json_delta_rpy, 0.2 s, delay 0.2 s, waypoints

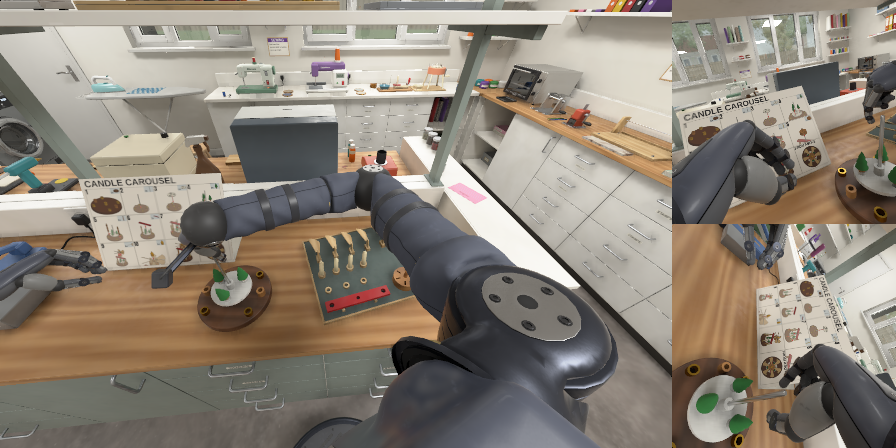R 579 -66 204, 18 -22 -96, 92 38 8, 19, tips 15 22 124, 16 68 125, 6 43 74, -10 40 65, -21 39 59. L 685 153 212, -9 -62 -78, -69 60 -40, 5, tips 15 -37 125, 21 -57 126, 4 -57 126, -12 -57 122, -28 -60 109. Base. Head -41 43. Camera 113 -55 637, 55 -48 -68, -66 -75 0

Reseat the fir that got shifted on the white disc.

{"right": {"position": {"x": -31.3, "y": 27.4, "z": -11.4}, "rotation": {"roll": -4.5, "pitch": 0.0, "yaw": 16.3}, "grip": 0.18, "thumb": {"thumb_x": 0.0, "thumb_y": 2.0, "thumb_z": 0.0}, "index": {"index_x": 0.0, "index_y": 2.0, "index_z": 0.0}, "middle": {"middle_x": 0.1, "middle_y": 0.0, "middle_z": 0.0}, "little": {"little_x": 0.5, "little_y": 0.0, "little_z": 0.5}}, "left": {"position": {"x": -0.3, "y": 0.0, "z": 0.2}, "thumb": {"thumb_x": -0.3, "thumb_y": 0.8, "thumb_z": 0.5}, "index": {"index_x": 0.0, "index_y": -0.2, "index_z": 0.1}, "middle": {"middle_x": 0.0, "middle_y": -0.2, "middle_z": 0.1}, "ring": {"ring_x": 0.0, "ring_y": 0.1, "ring_z": 0.0}, "little": {"little_x": 0.1, "little_y": 0.8, "little_z": 0.0}}, "base": {"forward": 0.0, "left": 0.0, "turn_left": -0.1}, "head": {"pan": 0.1, "tilt": 0.0}}
